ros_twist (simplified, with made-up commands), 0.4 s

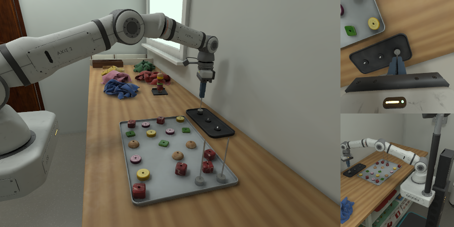R 775 208 107, 0 0 -100, 27 96 0, 3. Base. Camera 334 -575 412, 31 85 -42, 94 -33 4

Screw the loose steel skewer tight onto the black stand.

twist: {linear: {x: -0.001, y: -0.001, z: 0.000}, angular: {x: 0.01, y: 0.00, z: -0.52}}
gripper: {position: 0.018}
cmd_vel: {linear: {x: 0.000, y: 0.000}, angular: {z: 0.000}}
